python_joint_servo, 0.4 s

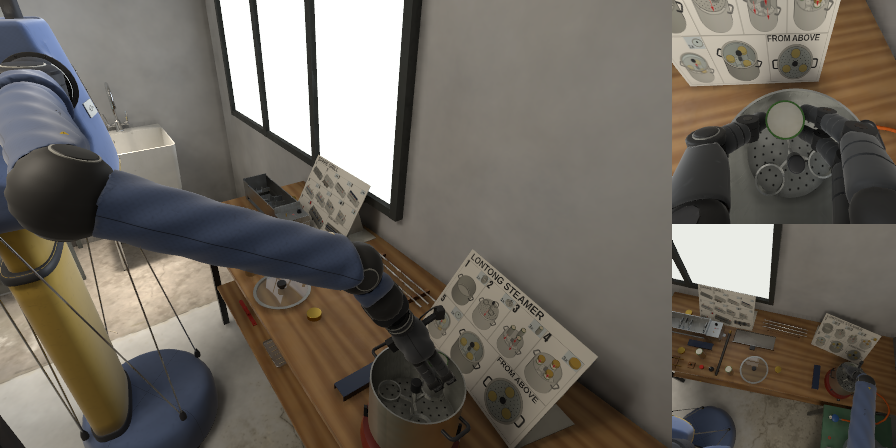R joints 86 82 -113 76 -32 1 -170, 732 -928 213, 50 -11 -86, -23 -97 -1, 37, tips 0 -31 177, 15 28 178, -15 28 178. Torso joints 911. Base. Camera 296 -1335 916, 38 77 -51, 90 -44 -1
arm.servo_j([1.501, 1.440, -1.977, 1.323, -0.566, 0.018, -2.968])
arm.gripper.move(0.037)
arm.move_thumb(0.000, -0.031, 0.177)
arm.move_index(0.015, 0.028, 0.178)
arm.move_middle(-0.015, 0.028, 0.178)
torso.move(0.911)
base.move(0.000, 0.000, 0.000)

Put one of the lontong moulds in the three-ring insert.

arm.servo_j([1.537, 1.408, -2.104, 1.300, -0.481, 0.035, -2.931])
arm.gripper.move(0.022)
arm.move_thumb(0.000, -0.022, 0.174)
arm.move_index(0.015, 0.023, 0.177)
arm.move_middle(-0.015, 0.021, 0.176)
torso.move(0.906)
